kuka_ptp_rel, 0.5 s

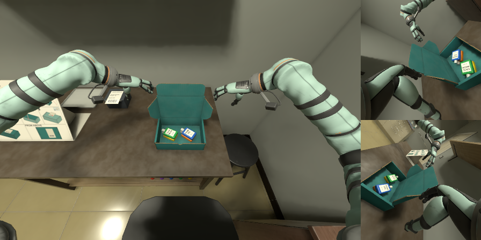R joints 47 60 -21 111 109 -78 -8, 505 -181 225, 27 11 -96, 28 94 19, 61, tips 13 3 105, 18 76 106, 3 76 105. L joints 63 69 -42 110 107 -61 -8, 525 164 239, 31 -6 -95, -31 94 -16, 81, tips 13 11 103, 18 -85 105, 3 -90 105. Torso joints 244. Base. Head 0 45. Camera 140 0 563, 62 0 -79, 0 -100 0

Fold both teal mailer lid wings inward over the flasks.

R: PTP_REL {A1 -0.25, A2 -0.01, A3 -1.90, A4 0.16, A5 -7.71, A6 5.42, A7 19.34}
R: GRIP(60.8)
L: PTP_REL {A1 4.99, A2 -3.21, A3 -4.45, A4 -0.54, A5 -13.37, A6 0.07, A7 29.73}
